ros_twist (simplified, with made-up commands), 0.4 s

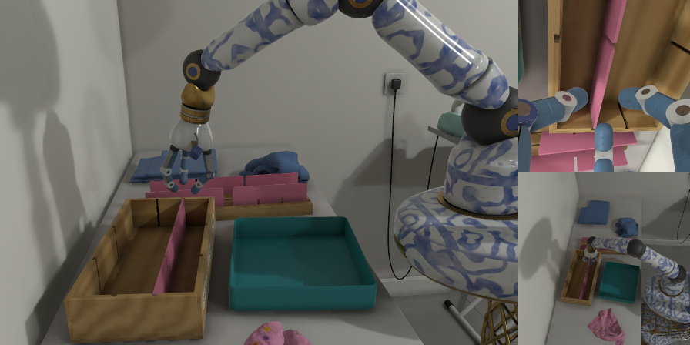R 642 -141 165, 20 -12 -97, 92 -33 23, 32, tips 0 -25 147, 21 12 147, -21 12 146. Base. Camera 525 791 504, -4 -95 -32, -100 5 -1

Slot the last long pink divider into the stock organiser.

twist: {linear: {x: -0.045, y: -0.149, z: 0.016}, angular: {x: 0.27, y: -0.40, z: -0.53}}
gripper: {position: 0.033}
thumb: {thumb_x: 0.000, thumb_y: 0.000, thumb_z: 0.000}
index: {index_x: 0.000, index_y: 0.000, index_z: 0.000}
middle: {middle_x: 0.000, middle_y: 0.000, middle_z: 0.000}
cmd_vel: {linear: {x: 0.000, y: 0.000}, angular: {z: 0.000}}
